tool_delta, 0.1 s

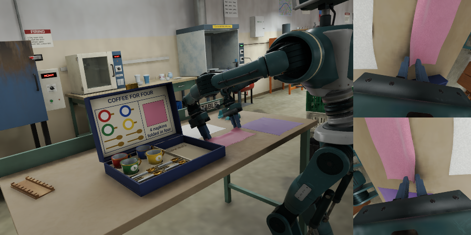R 298 423 1376, 19 90 -40, -56 43 70, 18. L 114 423 1232, 35 90 -28, 57 -43 -70, 18. Base. Camera 449, -2 24 97, 100 10 0

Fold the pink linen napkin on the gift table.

R500506498 L501494497 B500500500
